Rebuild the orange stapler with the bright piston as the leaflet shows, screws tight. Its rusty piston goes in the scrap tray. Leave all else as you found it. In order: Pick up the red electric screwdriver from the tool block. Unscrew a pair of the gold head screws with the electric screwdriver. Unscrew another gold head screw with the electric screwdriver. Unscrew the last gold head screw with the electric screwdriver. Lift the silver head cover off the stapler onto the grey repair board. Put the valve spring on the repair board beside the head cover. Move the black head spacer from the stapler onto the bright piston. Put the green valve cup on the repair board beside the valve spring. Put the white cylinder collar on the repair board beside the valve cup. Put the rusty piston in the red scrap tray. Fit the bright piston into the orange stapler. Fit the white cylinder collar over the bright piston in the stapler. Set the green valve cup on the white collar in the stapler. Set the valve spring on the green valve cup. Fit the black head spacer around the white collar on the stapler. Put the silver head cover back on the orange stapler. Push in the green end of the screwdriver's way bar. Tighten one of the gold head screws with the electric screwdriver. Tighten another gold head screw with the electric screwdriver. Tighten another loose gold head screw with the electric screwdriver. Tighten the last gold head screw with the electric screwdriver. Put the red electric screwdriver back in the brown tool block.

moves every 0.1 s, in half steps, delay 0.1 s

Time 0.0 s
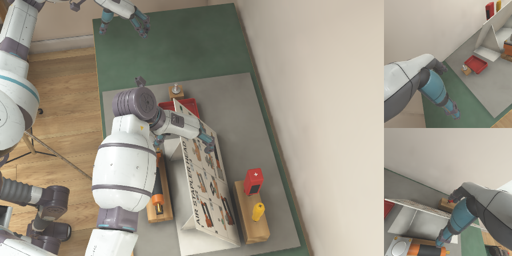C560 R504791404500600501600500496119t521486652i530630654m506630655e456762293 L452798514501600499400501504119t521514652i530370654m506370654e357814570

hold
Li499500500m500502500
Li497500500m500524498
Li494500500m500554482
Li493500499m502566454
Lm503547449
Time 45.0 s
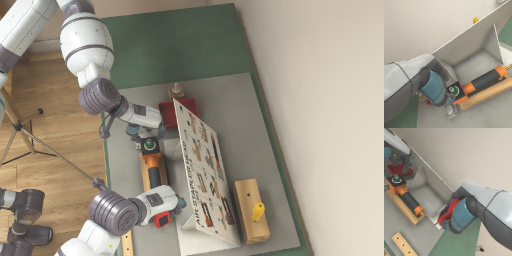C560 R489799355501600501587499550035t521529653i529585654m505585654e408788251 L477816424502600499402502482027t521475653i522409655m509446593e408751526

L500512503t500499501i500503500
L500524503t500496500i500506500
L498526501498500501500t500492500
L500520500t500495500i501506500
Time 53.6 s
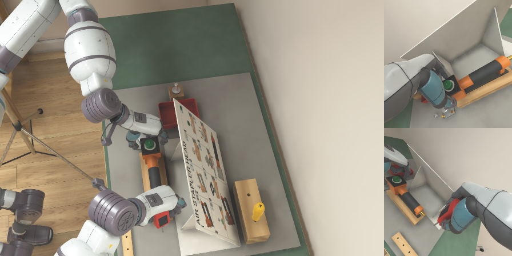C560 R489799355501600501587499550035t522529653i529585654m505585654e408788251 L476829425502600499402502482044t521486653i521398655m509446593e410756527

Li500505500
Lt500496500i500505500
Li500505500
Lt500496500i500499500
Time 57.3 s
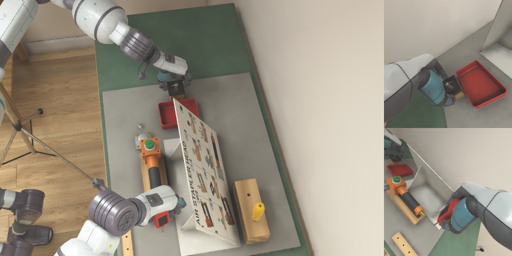C560 R489799355501600501587499550035t523529653i530585655m506585654e408788250 L496845493503600499402502482035t521479653i521405654m509444579e376785557

L500514500
L500514500
L500514500
L500512500
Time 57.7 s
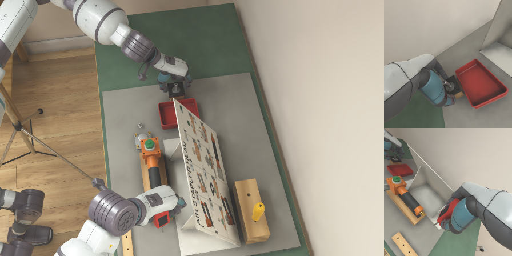C560 R489799355501600501587499550035t523529653i530585654m506585654e408788250 L496847493503600498402502482035t521479653i521405654m509444579e376785557

L500508500
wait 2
Lt501493499i501507499
L500502500t500498500i500502500
Lt500501500i500499500
hold
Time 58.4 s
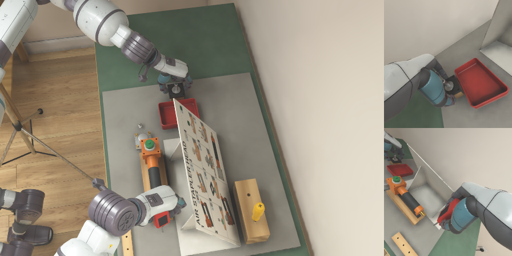C560 R489799355501600501587499550035t523529653i530585654m506585654e408788250 L496849493503600498402502482037t521481653i521403654m509444579e376786557

Lt500501500i500499500
Lt500501500i500499500
Lt500503500i500497500
Lt500506500i500494500m500501504
Lt500505500i500495500m500500507
Lm500500507
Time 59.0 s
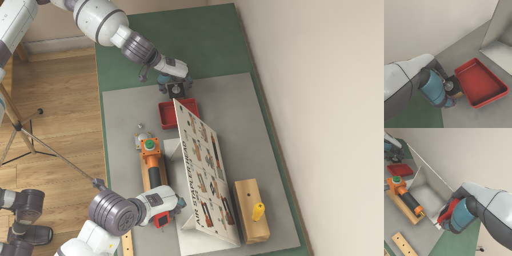C560 R489799355501600501587499550035t523529653i530585655m506585654e408788250 L496849493503600498402502482044t521486653i521398654m509445583e376786557

Lm500500508
L498496501m500501506
Rt503537488 L497478500m500501505
L499454498
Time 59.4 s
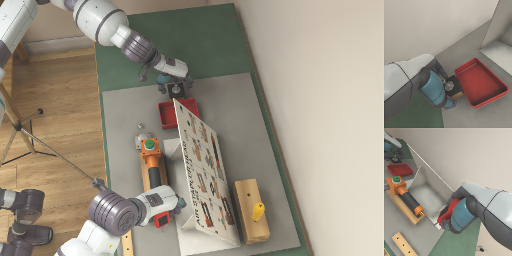C560 R489799355501600501587499550035t523529653i530585654m506585654e408788250 L496847493503600498402502482045t521487653i521397654m509446591e376785557

L500434500m500500502e499490498
L499426498
L490436490
L480450477
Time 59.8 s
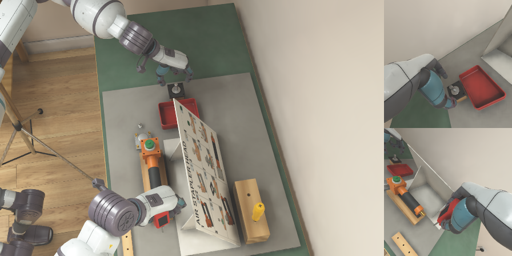C560 R489799355501600501587499550035t522529653i530585654m506585654e408788251 L495833492503600498402502482045t521487653i521397654m509446593e375783557

L463460461
L447464447501500502500
L439464436
L438462429e508484494
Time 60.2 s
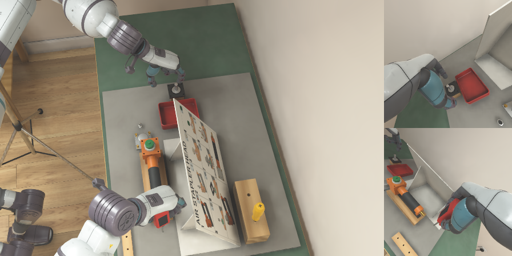C560 R489799355501600501587499550035t522529653i530585654m506585654e408788251 L485825481503600498402503482045t521487653i521397654m509446593e374779557

L445464421
L454470412
L467476404
L481480399501500502500
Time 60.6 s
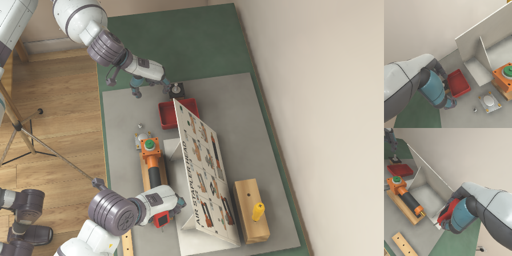C560 R489799355501600501587499550035t522529653i530585654m506585654e408788251 L476819466503600498402503482045t521487653i521397654m509446593e378775554

L493488395e573442444
L500494394e577446436
L506496395e576450432
L505494398
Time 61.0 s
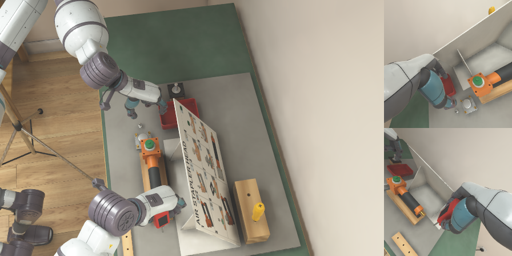C560 R489799355501600501587499550035t522529653i530585654m506585654e408788251 L475816441502600499402502482045t521487653i521397654m509446593e396759539

L505496411
L503500428
L502512453
L502522476500500500500
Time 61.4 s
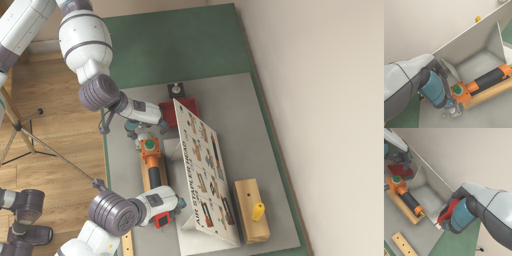C560 R489799354501600501587499550035t522529653i530585654m506585654e408788251 L476816425502600499402502482045t521487653i521397654m509446593e407752527

L501516492
L499506498
hold
hold
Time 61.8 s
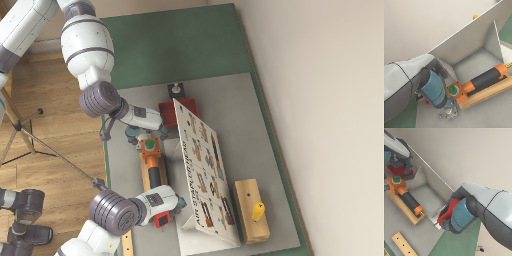C560 R489799355501600501587499550035t522529653i530585654m506585654e408788251 L476819424502600499402502482045t521487653i521397654m509446593e408752526

L498514501498500501500t500498500i500502500e504514505
Rt502537488 L498530501t500495500i500506500e508520504
L498534501t500491500i500509500e508518504
L498526501t500489500i501510500
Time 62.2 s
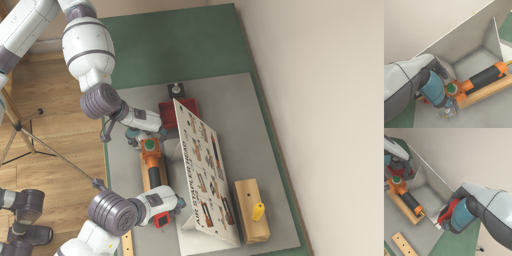C560 R489799355501600501587499550035t522529653i530584654m506585654e408788250 L476824424501600499402501482038t521483653i521403654m509446593e409755527

L498514501t500490500i500505500
L500504500t500497500i501505500
Lt500498500
hold
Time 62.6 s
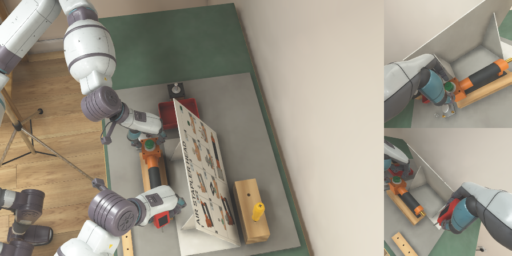C560 R489799355501600501587499550035t522529653i530584654m506585654e408788251 L476825424501600499402501482027t521475653i522409655m509446593e410756527

Lt500499500
Lt500497500i500503500
Lt500495500i500504500
Lt500495500i500504500
Lt500495500i500504500
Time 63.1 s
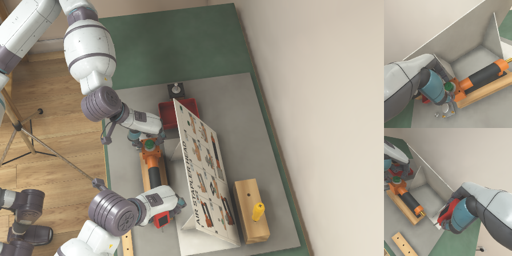C560 R489799355501600501587499550035t522529653i530584654m506585654e408788251 L476825424501600499402501482021t521471653i523414655m509446593e410756527

Lt500495500i500504500
Lt500495500i501504500
Lt500495500i501504500
Lt500495500i500499500
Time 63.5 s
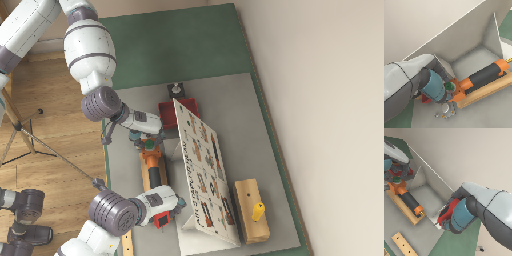C560 R489799355501600501587499550035t522529653i530584654m506585654e408788251 L476825424501600499402501482013t522465654i523418655m509446593e410756527

Lt500498499i500502499
Lt500495498i500506498m500500497
Lt500493498i501511498m500501496
Lt501492498i501509498
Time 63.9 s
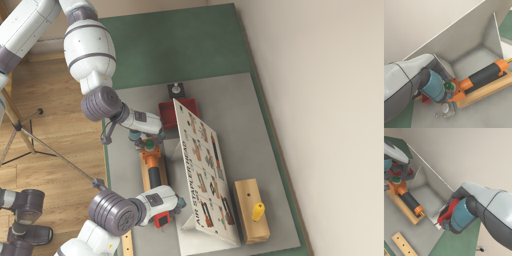C560 R489799355501600501587499550035t522529653i530584654m506585654e408788251 L476825424501600499402501482011t521464653i523419654m509446590e410756527

Lm500500496
Lt501491498m500500496
Lm500500496
Lm500500496
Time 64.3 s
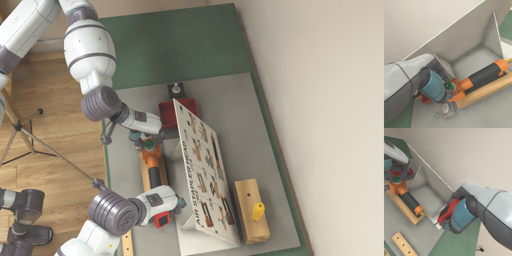C560 R489799355501600501587499550035t522529653i530584654m506585654e408788251 L476825424501600499402501482011t521464653i523419654m509446586e410756527

L500496500
L500484500m500500496
L500470503
L494468515m500499497
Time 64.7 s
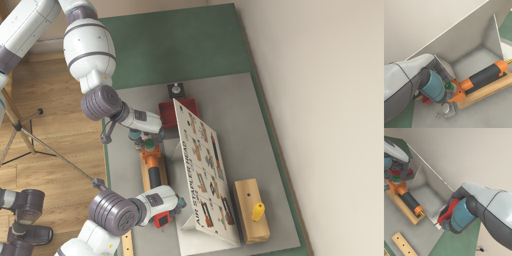C560 R489799355501600501587499550035t522529653i530584654m506585654e408788251 L476823424502600499402501482011t521464653i523419654m509446582e409755527

L488474534
L484486558
L479496579t502492498m500499499e441536565
L474510592e431554575
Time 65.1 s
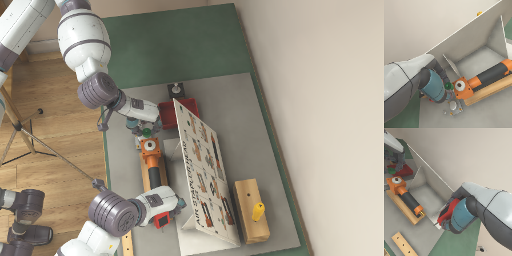C560 R489799354501600501587499550035t522529653i530584654m506585654e408788250 L473819435502600498402501482011t521464653i523419654m509445579e399758536

L473524596e426560574
L473542591e428564564
L476558581e434570558
L480572573
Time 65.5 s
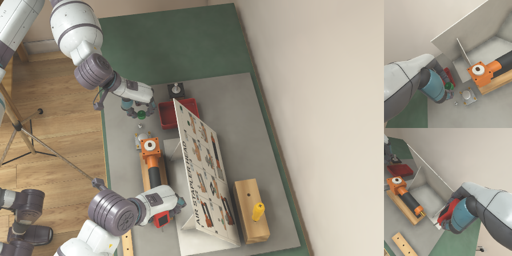C560 R488799355501600501587499550035t522529653i530584654m506585654e408788250 L467827454502600498402501482012t522464653i523419654m509444579e384772551

L482578569
L481578565
L480578560
L487578542
